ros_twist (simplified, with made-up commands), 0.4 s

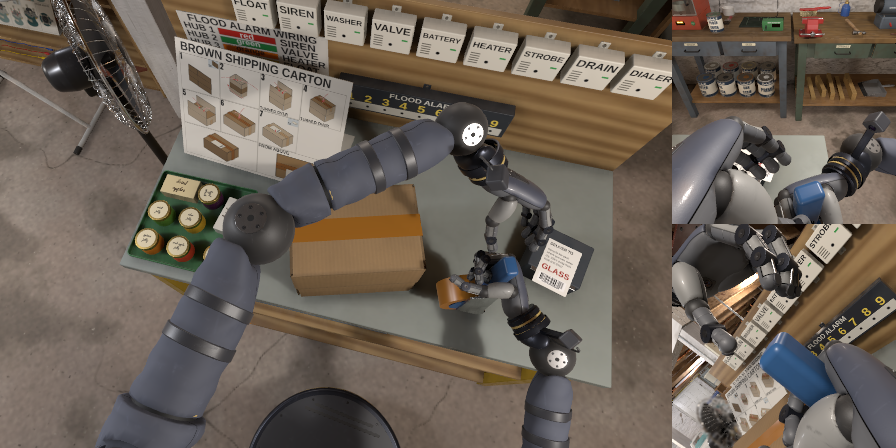R 533 -98 254, 0 100 6, 99 -1 11, 5, tips 15 9 124, 19 19 82, 6 39 65, -9 34 62, -15 28 90. L 554 -153 337, -53 -23 -82, -41 91 0, 50, tips 15 -15 124, 21 -79 125, 4 -80 125, -12 -80 121, -28 -82 109. Base. Camera 242 36 992, 35 13 -93, 34 -94 -1

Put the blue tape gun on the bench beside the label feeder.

right_twist: {linear: {x: 0.000, y: 0.000, z: 0.000}, angular: {x: 0.00, y: 0.00, z: 0.00}}
right_gripper: {position: 0.005}
right_thumb: {thumb_x: 0.000, thumb_y: 0.000, thumb_z: 0.000}
right_index: {index_x: 0.000, index_y: 0.000, index_z: 0.000}
right_middle: {middle_x: 0.000, middle_y: 0.000, middle_z: 0.000}
right_ring: {ring_x: 0.000, ring_y: 0.000, ring_z: 0.000}
right_little: {little_x: 0.000, little_y: 0.000, little_z: 0.000}
left_twist: {linear: {x: -0.048, y: -0.021, z: -0.074}, angular: {x: 0.00, y: 0.00, z: 0.00}}
left_gripper: {position: 0.036}
left_thumb: {thumb_x: 0.000, thumb_y: -0.018, thumb_z: 0.000}
left_index: {index_x: 0.000, index_y: 0.020, index_z: 0.000}
left_middle: {middle_x: 0.000, middle_y: 0.022, middle_z: 0.000}
left_ring: {ring_x: 0.000, ring_y: 0.021, ring_z: 0.000}
left_little: {little_x: 0.000, little_y: 0.019, little_z: 0.000}
cmd_vel: {linear: {x: 0.000, y: 0.000}, angular: {z: 0.000}}
